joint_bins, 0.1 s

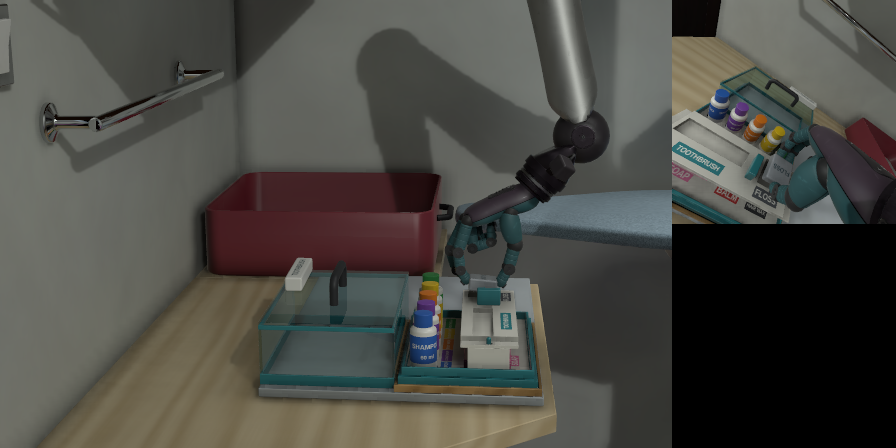R joints -6 64 4 129 -10 -55 -1, 406 115 110, 6 11 -99, 95 31 9, 34, tips 15 22 124, 23 70 125, 6 71 125, -10 42 56, -22 42 51. Torso joints 857. Base. Camera -86 1557 541, 44 -87 -23, -90 -44 -2

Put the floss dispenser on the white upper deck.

128 131 128 127 128 127 128 52 128 128 128 128 128 128 128 128 128 128 128 128 128 128 128 128 128 128 128
